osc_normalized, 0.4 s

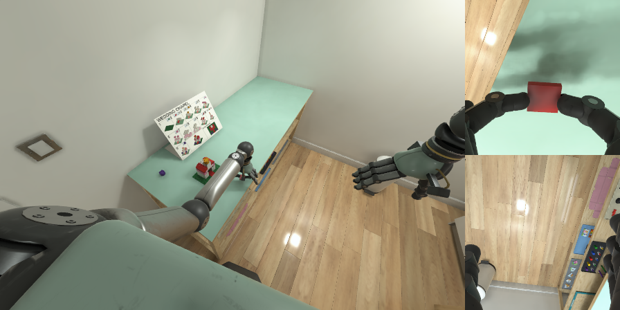R 491 -318 399, 0 0 -100, 0 100 0, 126, tips 0 -75 145, 23 74 147, 0 74 147, -23 74 147. L 607 138 40, 0 1 -100, -18 98 1, 25, tips 0 23 129, 23 -83 143, 0 -20 131, -23 -81 144. Base. Head 20 49. Camera 129 25 799, 62 22 -76, 34 -94 0

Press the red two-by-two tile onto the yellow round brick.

[0.000, 0.000, 0.000, 0.000, 0.000, 0.000, -1.00, 0.000, 0.000, 0.000, 0.000, 0.000, 0.000, 0.000, 0.000, 0.000, 0.000, 0.000, 0.000, -0.008, 0.062, 0.056, 0.002, 0.002, -0.028, 0.84, 0.000, 0.000, 0.000, 0.000, 0.030, 0.012, 0.000, 0.000, 0.000, 0.000, 0.009, 0.005, 0.000, 0.000, 0.000, 0.000, 0.000]
